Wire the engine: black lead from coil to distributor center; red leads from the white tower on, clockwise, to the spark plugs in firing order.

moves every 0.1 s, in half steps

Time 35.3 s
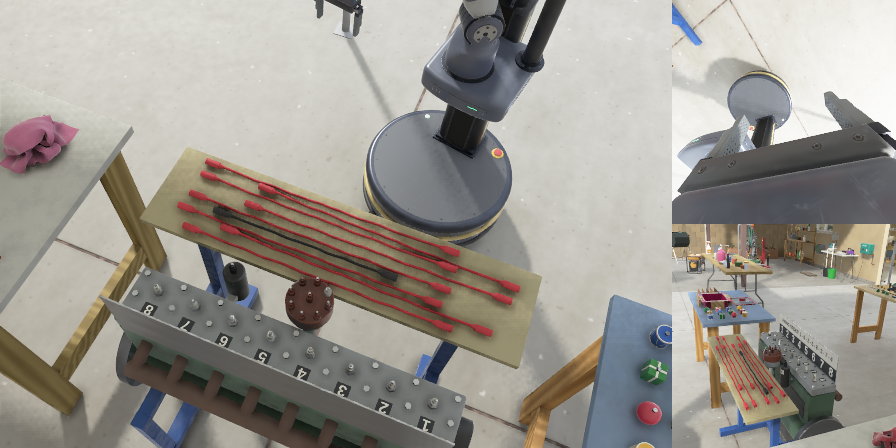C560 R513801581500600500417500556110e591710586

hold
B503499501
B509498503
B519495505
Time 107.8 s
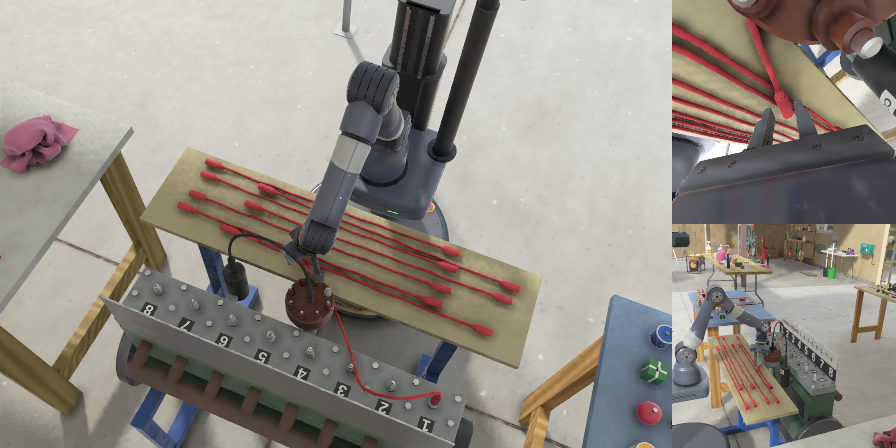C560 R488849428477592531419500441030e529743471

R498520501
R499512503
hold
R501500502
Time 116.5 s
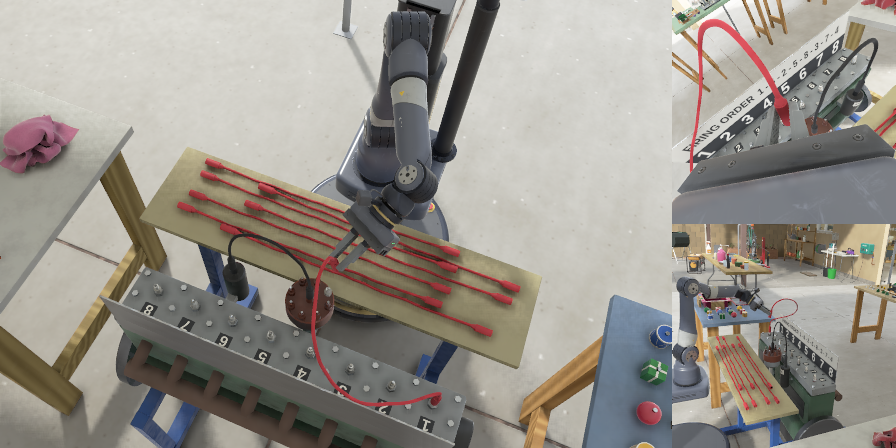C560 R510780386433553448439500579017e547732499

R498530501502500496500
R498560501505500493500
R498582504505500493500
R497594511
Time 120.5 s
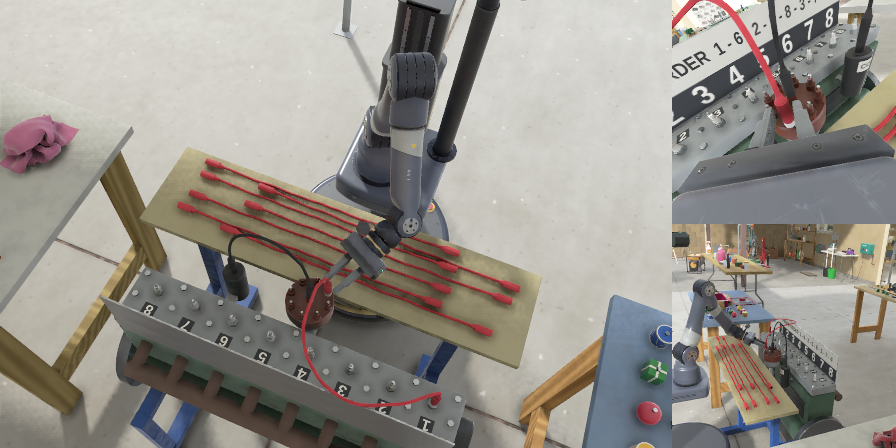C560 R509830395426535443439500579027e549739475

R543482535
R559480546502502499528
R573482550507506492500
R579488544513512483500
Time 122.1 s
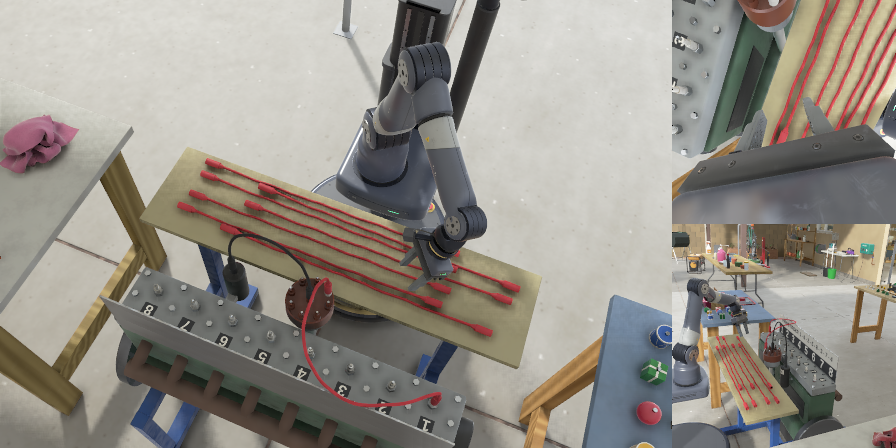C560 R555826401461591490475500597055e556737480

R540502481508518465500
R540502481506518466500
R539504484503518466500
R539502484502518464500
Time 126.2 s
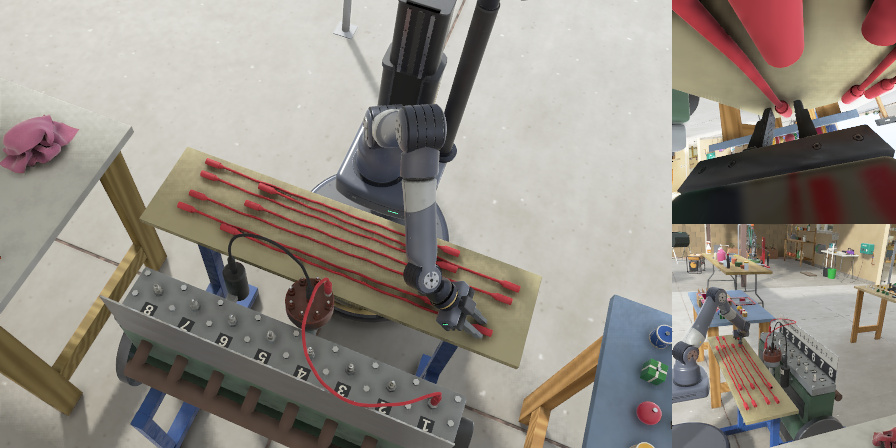C560 R603852378571564470539500592030e554752453

R498498501499500498470
hold
R499498503
hold
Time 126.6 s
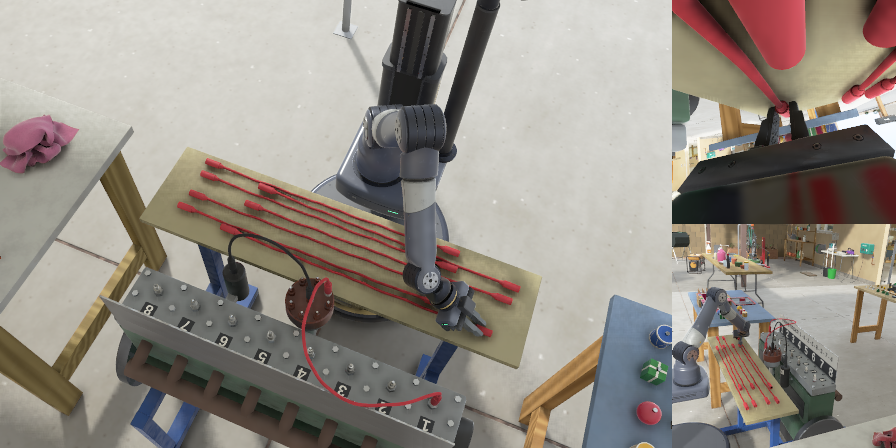C560 R603852378571563470539500592017e554753452

R501494502
R498482501
R497468502501498502500
R484452505504494511500
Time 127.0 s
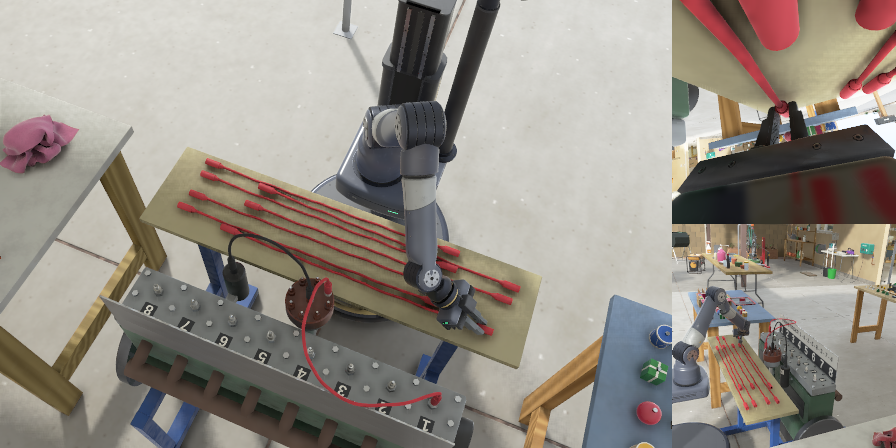C560 R603849378571564470539500592016e554751454

R469440506507490519500
R451438508511488526500
R440440512512486532500
R432440514511484535500
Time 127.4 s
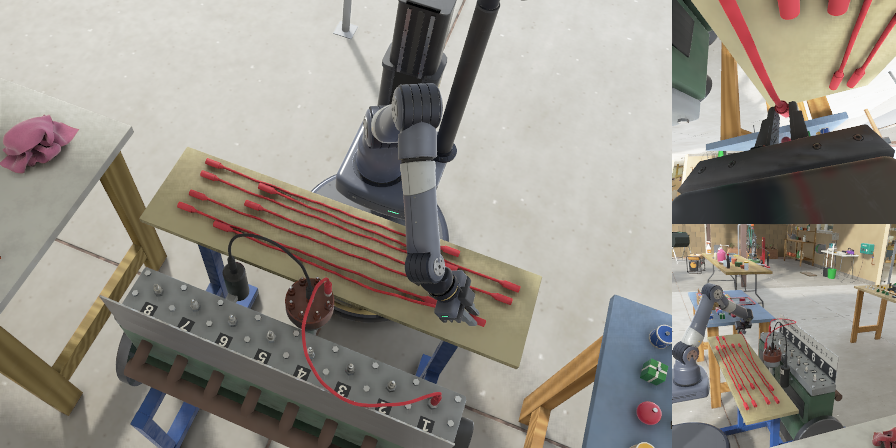C560 R594836380560578481531500595016e551745462

R428438516510484533500
R430438515508484534500
R430438515507484535500
R431452512507484535500
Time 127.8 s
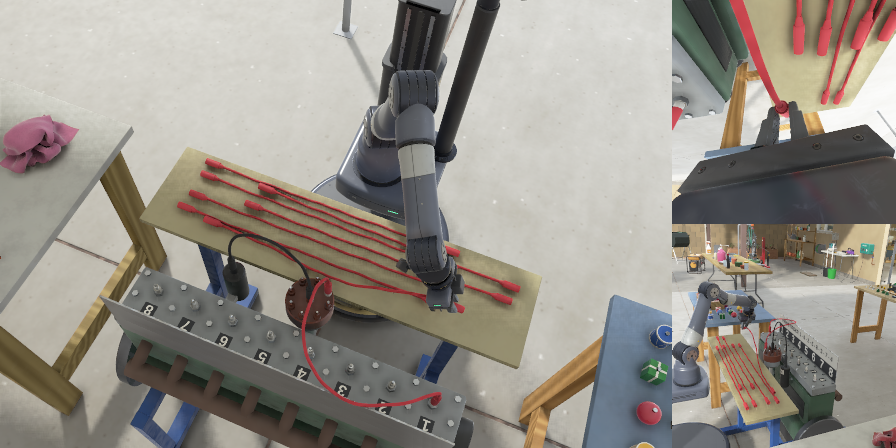C560 R581825382542590491521501598016e550742467

R431468512507484535500
R431482512507484535500
R433492511504486535500
R432500510503486537500
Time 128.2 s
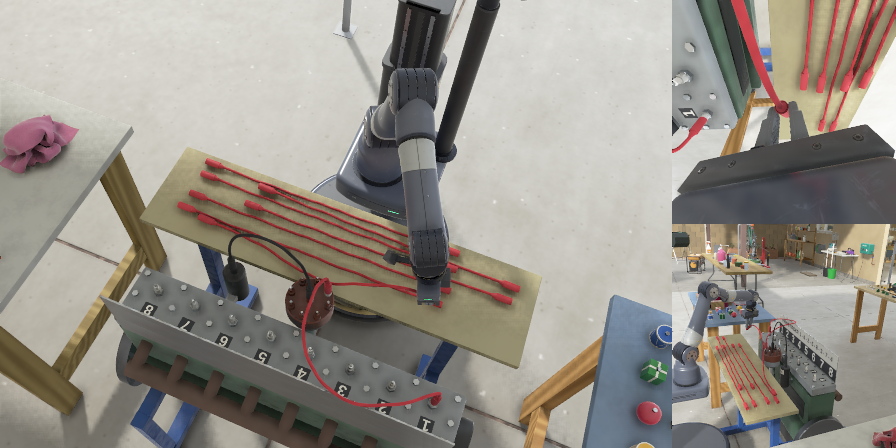C560 R564819385514599498509500600016e550742468

R432500510503486537500
R429500509501488537500
R426500508501488537500
R425498507501488537500
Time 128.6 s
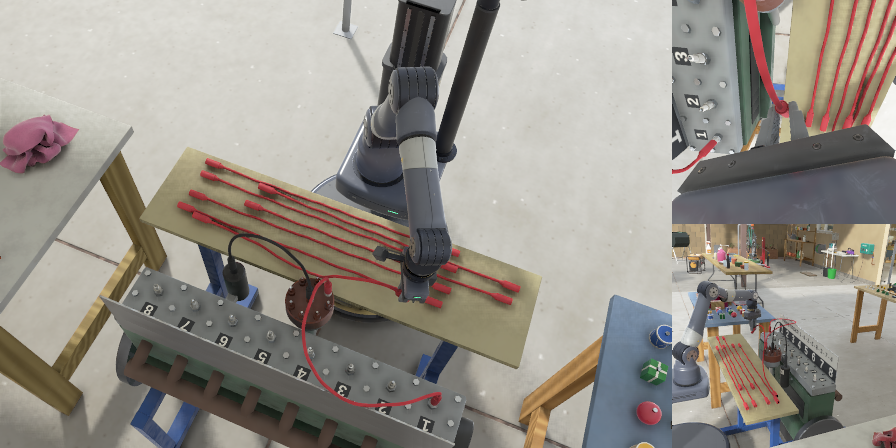C560 R548819386487599500499500600016e550742469

R422500506499490538500
R421500507498490536500
R420498505496490537500
R416498503497492539500
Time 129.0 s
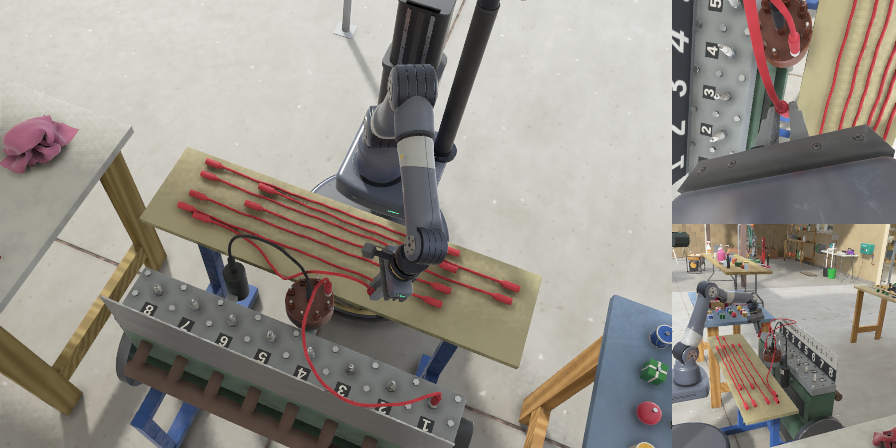C560 R533819387464593497492500600016e549741470

R416500503496492537500
R419508501497494534500
R425512502497496530500
R442510499497498518500
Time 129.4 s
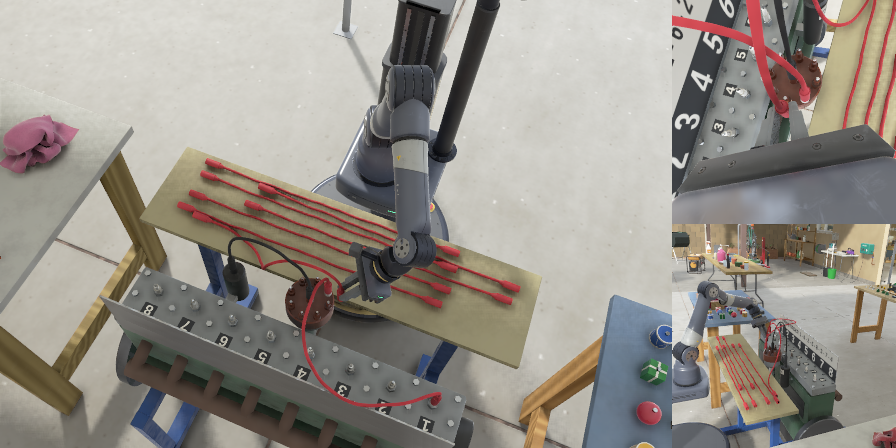C560 R514821387439579492487500599016e548741469

R462506499
R481502499
hold
hold
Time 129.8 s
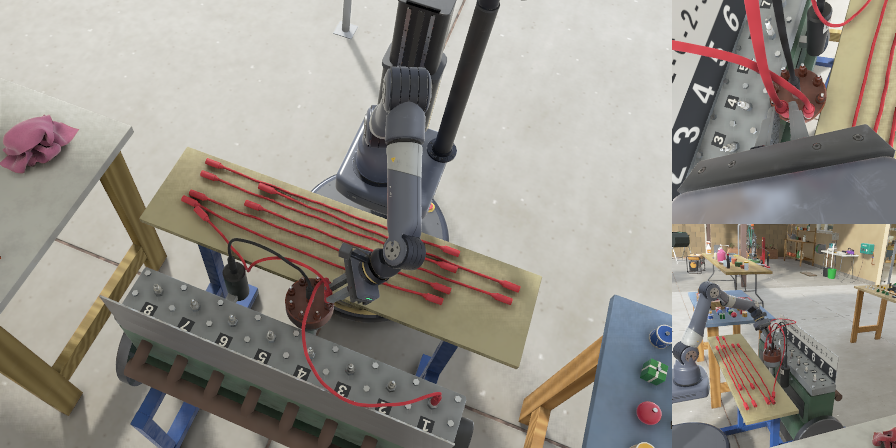C560 R508822387437577491487500599016e546742468

hold
hold
R499506503499500503500
R499512503
R498518501
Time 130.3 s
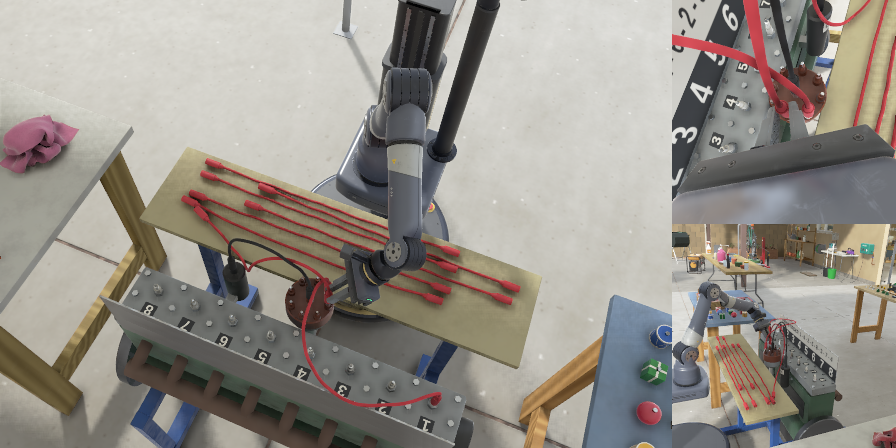C560 R509823387436576491487500599016e547742468

R498520501
R499524503
R499524503
R498524501
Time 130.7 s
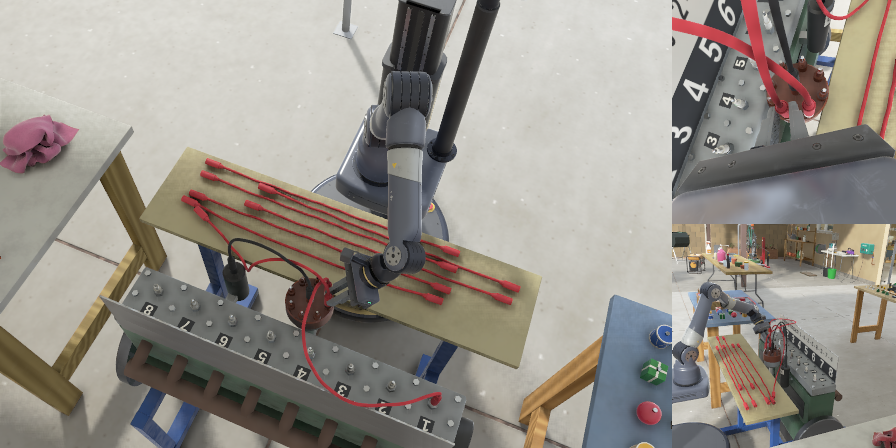C560 R509828387435576491487501599016e547743466

R498530501
R498530504
R498538504
R497534502
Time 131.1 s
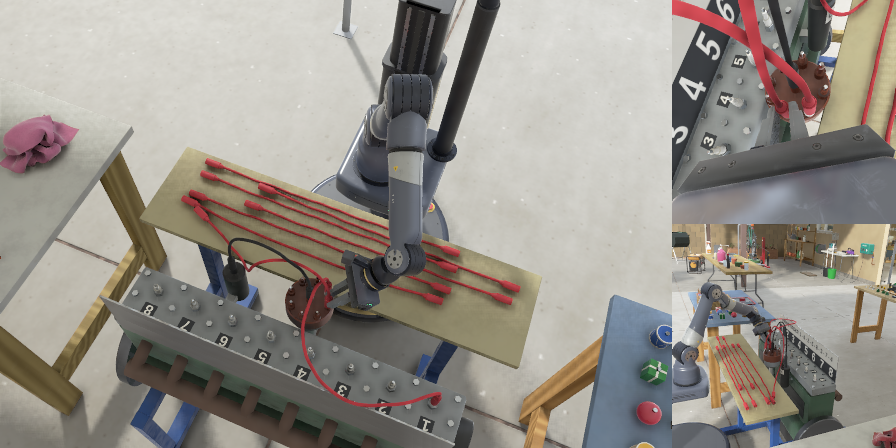C560 R509830386434574490487501599016e547744465

R497528502
R497518502
R497506502
R497500502
R497498502
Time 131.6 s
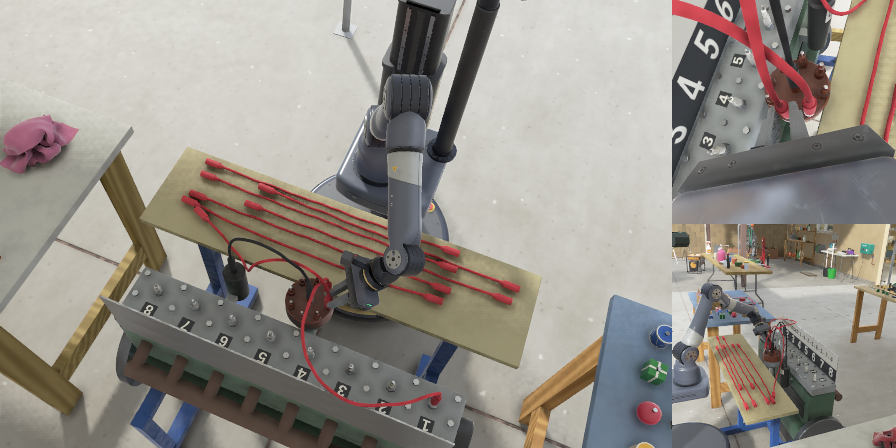C560 R509830386435576491487500599016e547744465

R498496504
hold
hold
hold
R498498504500500500511
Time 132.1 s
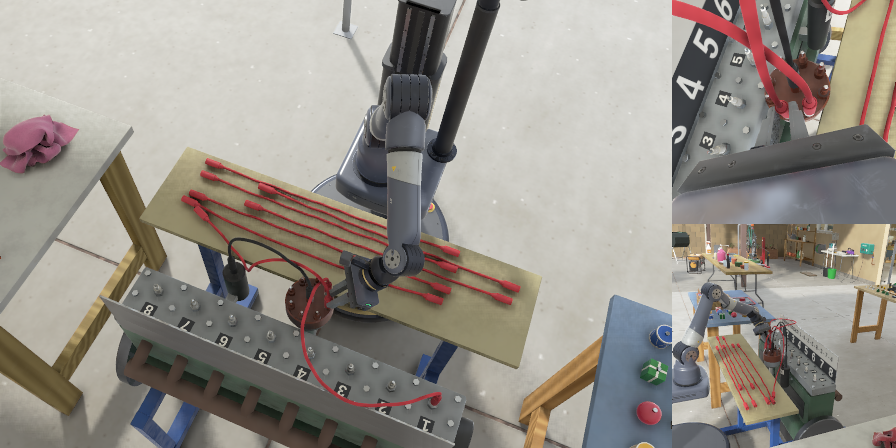C560 R509830386436576491487500599017e547744465

hold
hold
hold
R501498502
R508488502
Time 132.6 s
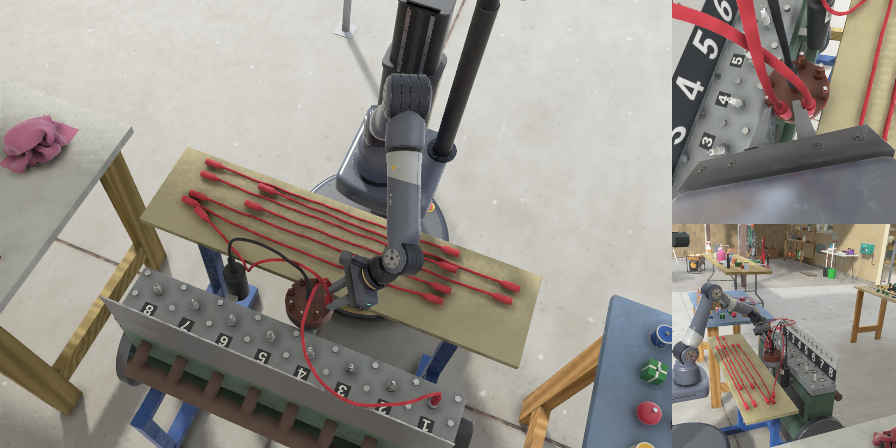C560 R508830387436576491487500599027e546743465

R517478502
R527468503501500497500
R537460504500500493500
R551462505502502483500
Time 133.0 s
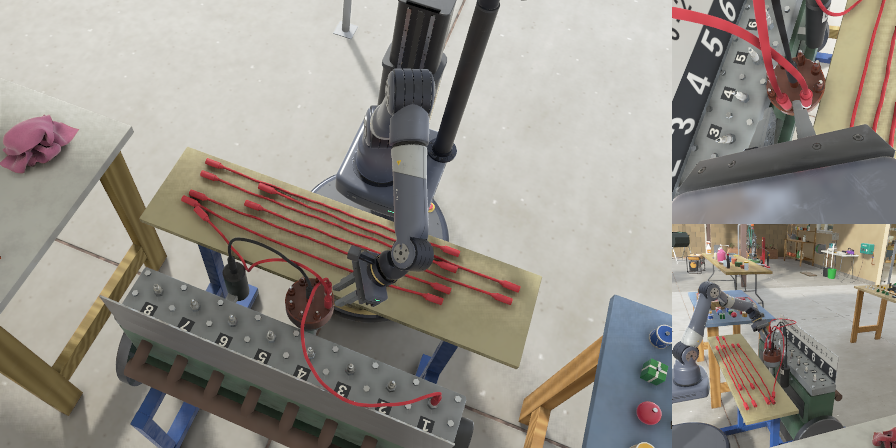C560 R514823387437578491487500599027e548742468

R560468504504504472500
R570482501505506465500
R579492500504508463500
R581498508504508463500
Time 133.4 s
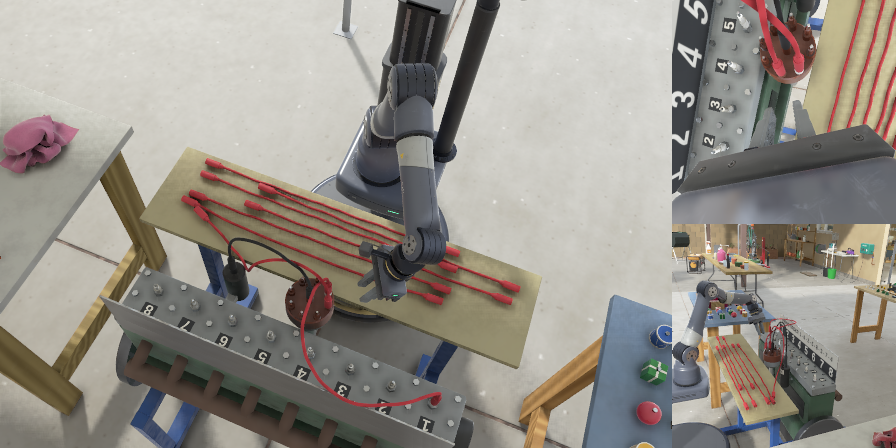C560 R530819387457590496491500600027e549741470

R576500523502504464500
R551498556502494468500
R522496582503482473528
R490494582504472479500
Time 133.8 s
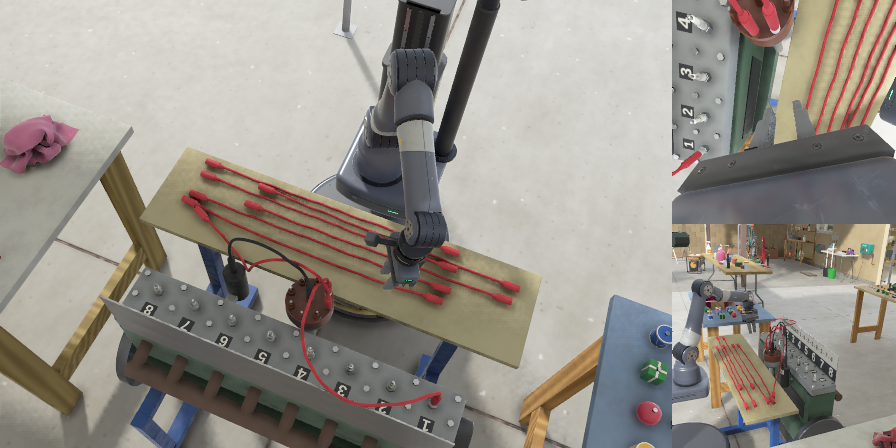C560 R541819398479598497486500599031e548737480

R467494570503468482500
R453496555504466484500
R446496550507466484500
R442496548507466484500
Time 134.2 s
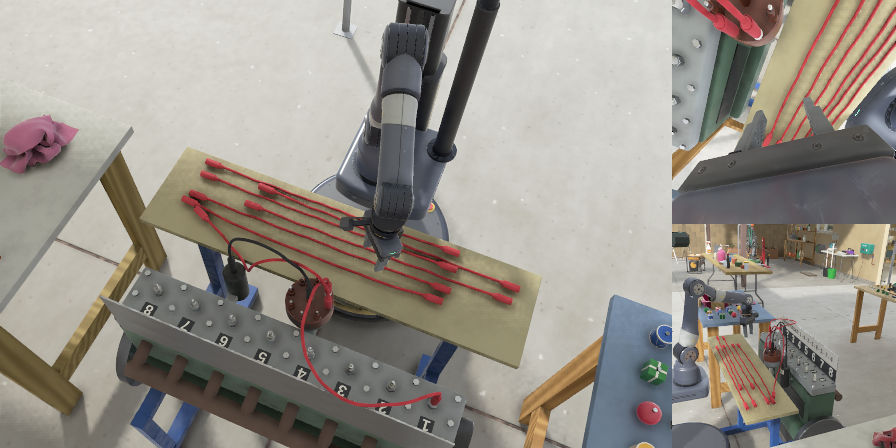C560 R533818410493600497462500592055e545734492

R441494546508464486500
R439494542509464488500
R438496541509464488500
R436496542509464488500
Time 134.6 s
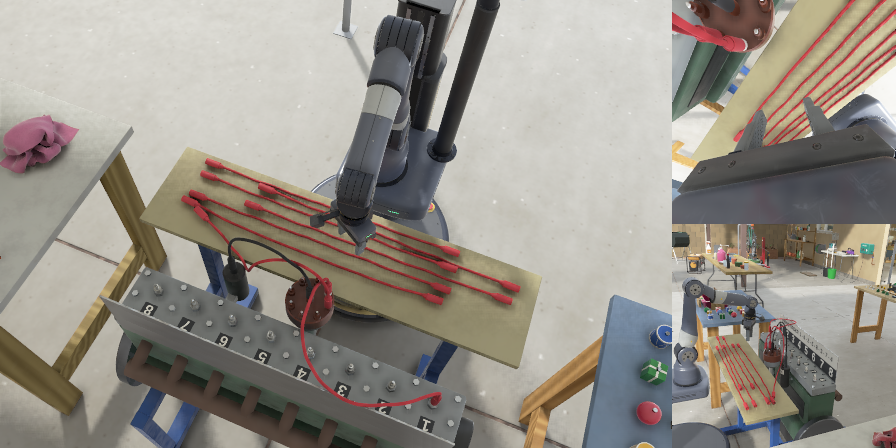C560 R520817420503600502439500579055e542733495

R436496542510464489500
R440498540511466491500
R439498538511466491500
R437498539512464493500
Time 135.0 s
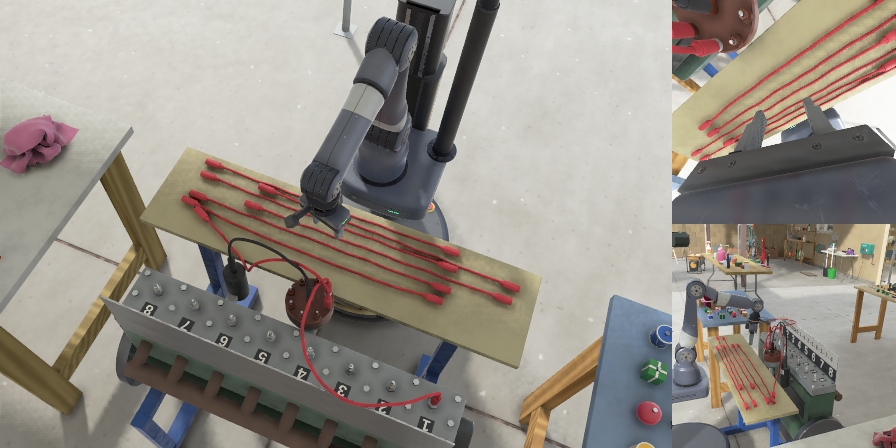C560 R508816427509599510422501563055e538734493

R437500539512464493500
R436500537513464495500
R435502536515464494500
R436504533515464494500
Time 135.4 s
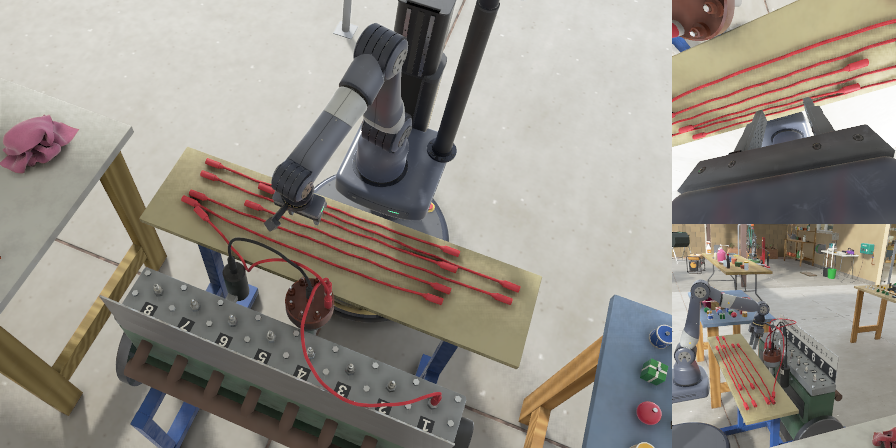C560 R492816436510597523407501537055e532735489

R434506534516466495500
R434508534515466498500
R436510530515466498500
R435514528516464500500
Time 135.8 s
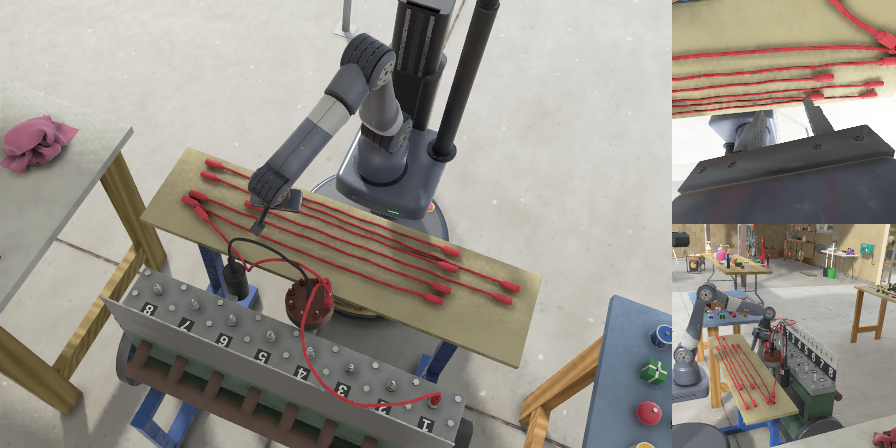C560 R478818443505593536401501512055e525738484

R434516527516464500500
R436518526517466502500
R434520522518466503500
R435522519516466504500
